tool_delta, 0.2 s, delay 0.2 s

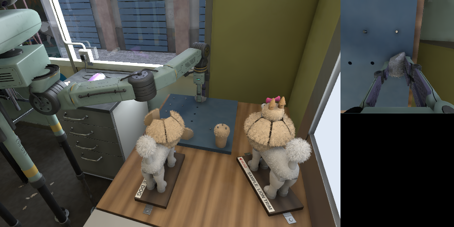R 119 587 977, 1 100 0, 31 0 95, 34. Base. Camera 631, -4 57 82, 100 7 0

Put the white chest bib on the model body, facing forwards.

R499499489500500500495 B500500500
